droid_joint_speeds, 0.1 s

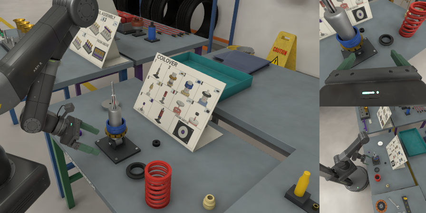R joints 17 68 139 -147 76 18, 367 -161 107, 43 -69 -59, -85 -53 0, 108. Torso joints 482. Base. Camera -266 -629 724, 80 29 -52, 35 -94 2

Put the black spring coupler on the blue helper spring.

[0.80, 0.14, -0.36, -0.26, -0.17, -0.27, 0.02, 0.000, 0.000, 0.000, 0.00]
